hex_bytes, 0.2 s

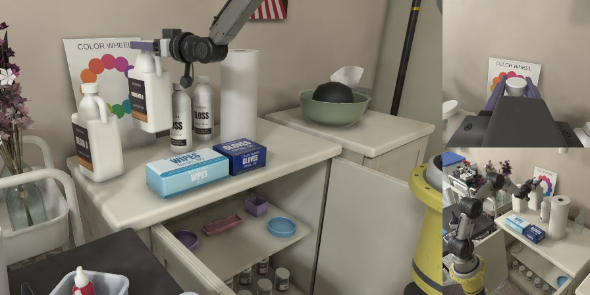R -205 61 887, -77 0 64, 64 0 77, 40. Camera 1095, 0 37 93, 100 0 0

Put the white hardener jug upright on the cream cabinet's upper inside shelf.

8017F37AB800800800FFF
